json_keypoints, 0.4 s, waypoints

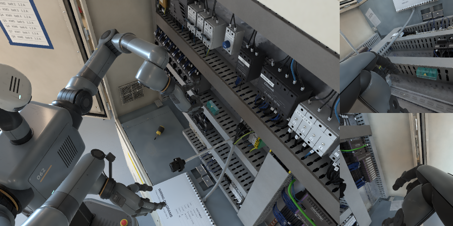R 454 0 1156, 59 50 -64, 73 -66 17, 40, tips 16 8 123, 27 85 125, 6 44 75, -13 41 67. L 509 359 1270, 64 71 -29, -39 62 68, 55, tips 16 3 124, 28 -95 125, 6 -44 75, -13 -40 67. Camera 615 -295 1974, -20 61 -77, 95 30 -2
{"right": {"points": [382.8, -59.1, 1232.6, 431.7, 20.1, 1151.2, 475.5, -19.2, 1161.2], "thumb": [16.4, 8.0, 123.4], "index": [27.0, 84.5, 125.0], "middle": [5.6, 43.9, 74.9], "ring": [-13.1, 40.7, 66.5]}, "left": {"points": [432.4, 273.2, 1303.8, 494.5, 382.2, 1295.3, 523.7, 335.5, 1244.0], "thumb": [16.4, 2.5, 123.5], "index": [27.9, -94.5, 125.1], "middle": [5.6, -43.9, 75.1], "ring": [-13.1, -40.2, 67.0]}}

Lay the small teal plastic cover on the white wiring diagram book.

{"right": {"points": [382.3, -59.1, 1232.7, 431.2, 20.2, 1151.3, 475.3, -19.4, 1161.4], "thumb": [16.5, 7.7, 123.4], "index": [26.5, 84.8, 125.0], "middle": [5.6, 44.0, 74.5], "ring": [-13.2, 40.6, 66.6]}, "left": {"points": [444.1, 280.9, 1294.2, 487.5, 392.3, 1255.1, 534.0, 339.2, 1228.4], "thumb": [16.5, 2.8, 123.5], "index": [27.8, -94.8, 125.1], "middle": [5.6, -44.0, 74.8], "ring": [-13.1, -40.2, 67.1]}}
